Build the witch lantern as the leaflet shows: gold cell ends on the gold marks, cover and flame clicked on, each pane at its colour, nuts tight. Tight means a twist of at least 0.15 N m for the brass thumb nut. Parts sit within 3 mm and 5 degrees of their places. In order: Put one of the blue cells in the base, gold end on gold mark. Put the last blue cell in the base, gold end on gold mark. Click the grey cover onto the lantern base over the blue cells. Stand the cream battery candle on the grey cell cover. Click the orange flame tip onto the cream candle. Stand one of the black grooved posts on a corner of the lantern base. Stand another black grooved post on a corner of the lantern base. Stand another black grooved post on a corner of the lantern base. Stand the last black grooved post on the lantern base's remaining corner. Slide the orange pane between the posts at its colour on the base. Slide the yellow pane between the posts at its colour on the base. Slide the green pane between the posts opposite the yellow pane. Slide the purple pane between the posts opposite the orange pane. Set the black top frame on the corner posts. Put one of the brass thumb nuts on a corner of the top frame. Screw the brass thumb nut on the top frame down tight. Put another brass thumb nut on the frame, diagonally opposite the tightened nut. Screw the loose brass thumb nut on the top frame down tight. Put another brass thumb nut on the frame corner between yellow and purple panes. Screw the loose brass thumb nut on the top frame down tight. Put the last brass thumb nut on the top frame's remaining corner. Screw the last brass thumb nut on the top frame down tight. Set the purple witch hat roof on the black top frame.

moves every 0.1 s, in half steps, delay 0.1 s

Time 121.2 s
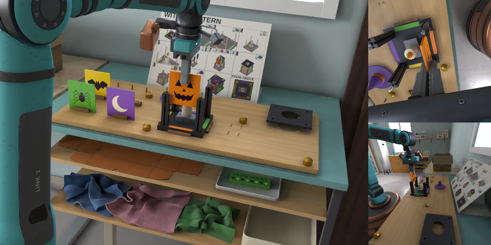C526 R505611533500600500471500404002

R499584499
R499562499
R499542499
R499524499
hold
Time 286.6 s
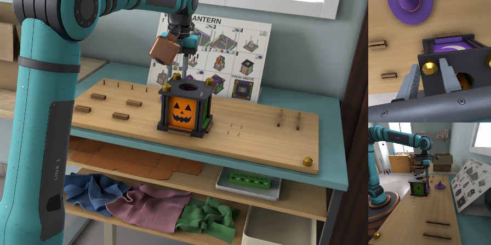C526 R500615562500600499598499483034

R499498499500452500500
R499498499500410500500
R499498499500378500500
R499498499500364500500
R500498497500360500500
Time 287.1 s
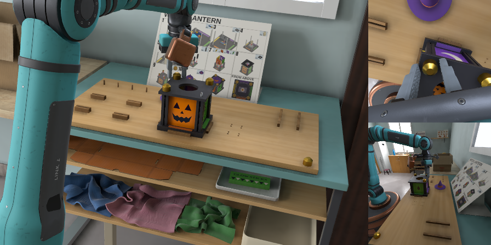C526 R500616562500600500595500530034

R500498497500360500500
R500498497500360500500
R499498499500360500500
R499498499500360500500
R499496499500360500500
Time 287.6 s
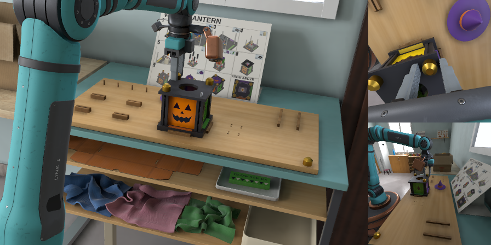C526 R500616562500600500528500596034

R499496499500360500500
R499496499500360500500
R499498499500360500500
R499498499500360500500
R500498497500360500500
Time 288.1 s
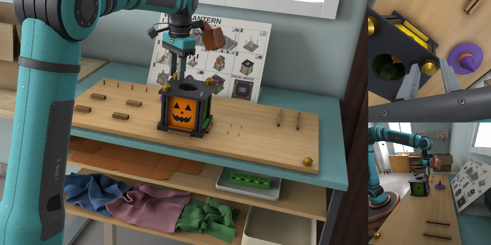C526 R500616562500600499436501577034

R501498499500360500500
R501498499501360501500
R499498499501360501500
R499496499499362501500
R499496499499362501500
